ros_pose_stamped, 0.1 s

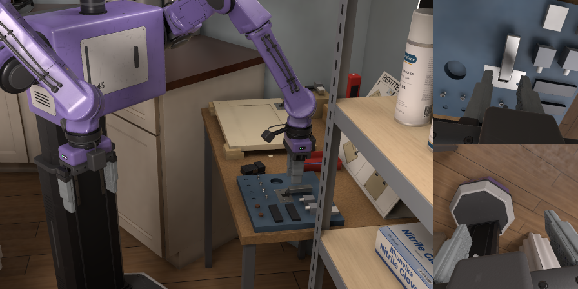R 341 -250 981, 0 0 -100, -1 -100 0, 94. L 491 290 860, -1 0 -100, 77 -64 0, 32. Base. Camera 1145 -757 1548, -60 67 -44, 74 67 1
right_pose: {position: {x: 0.3408, y: -0.2503, z: 0.9805}, orientation: {x: -1.000, y: 0.003, z: 0.001, w: 0.001}}
right_gripper: {position: 0.0940}
left_pose: {position: {x: 0.4907, y: 0.2899, z: 0.8596}, orientation: {x: -0.905, y: -0.425, z: 0.002, w: 0.001}}
left_gripper: {position: 0.0322}
base: {forward: 0.0000, left: 0.0000, turn_left: 0.000}

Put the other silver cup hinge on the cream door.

right_pose: {position: {x: 0.3405, y: -0.2502, z: 0.9806}, orientation: {x: -1.000, y: 0.003, z: 0.001, w: 0.001}}
left_pose: {position: {x: 0.4909, y: 0.2889, z: 0.8592}, orientation: {x: -0.905, y: -0.424, z: 0.001, w: 0.000}}
base: {forward: -0.0002, left: 0.0000, turn_left: -0.001}
